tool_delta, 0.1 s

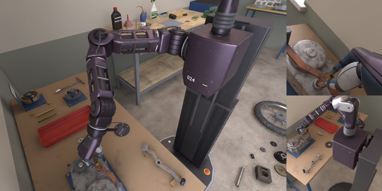R -169 519 239, 5 100 -3, -60 1 -80, 5, tips 14 27 105, 13 52 106, 5 38 53, -8 34 48, -18 34 44. Base. Camera 1490, -1 66 75, 100 1 0

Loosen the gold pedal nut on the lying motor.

R500501500497500562508t501494499i500507499m500500502r500500501l501500502 B500500500
